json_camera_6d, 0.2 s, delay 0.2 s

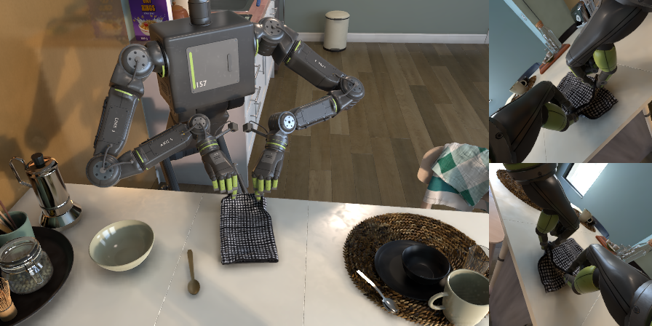R -40 94 1183, 16 91 38, 48 26 -84, 0, tips 16 42 122, 17 54 124, 7 45 63, -10 43 56, -22 42 51. L 45 95 1177, -5 91 41, 40 -36 85, 0, tips 15 -36 125, 16 -54 126, 6 -45 63, -10 -43 56, -22 -42 51. Camera 814, -4 -82 -58
{"right": {"position": [-0.040, 0.094, 1.183], "rotation": [0.865, -0.317, 0.390, 0.475, 0.265, -0.839], "gripper": 0.000, "thumb": [0.016, 0.042, 0.122], "index": [0.017, 0.054, 0.124], "middle": [0.007, 0.045, 0.063], "ring": [-0.010, 0.043, 0.056], "little": [-0.022, 0.042, 0.051]}, "left": {"position": [0.045, 0.095, 1.177], "rotation": [-0.916, -0.204, 0.347, 0.399, -0.355, 0.845], "gripper": 0.000, "thumb": [0.015, -0.036, 0.125], "index": [0.016, -0.054, 0.126], "middle": [0.006, -0.045, 0.063], "ring": [-0.010, -0.043, 0.056], "little": [-0.022, -0.042, 0.051]}}

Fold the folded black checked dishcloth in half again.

{"right": {"position": [-0.028, 0.097, 1.192], "rotation": [0.865, -0.317, 0.390, 0.475, 0.264, -0.840], "gripper": 0.000, "thumb": [0.019, 0.072, 0.106], "index": [0.022, 0.024, 0.107], "middle": [0.007, 0.045, 0.063], "ring": [-0.010, 0.043, 0.056], "little": [-0.021, 0.042, 0.051]}, "left": {"position": [0.059, 0.097, 1.189], "rotation": [-0.915, -0.204, 0.347, 0.400, -0.355, 0.845], "gripper": 0.001, "thumb": [0.020, -0.075, 0.104], "index": [0.025, -0.015, 0.102], "middle": [0.006, -0.045, 0.063], "ring": [-0.011, -0.042, 0.056], "little": [-0.022, -0.042, 0.051]}}
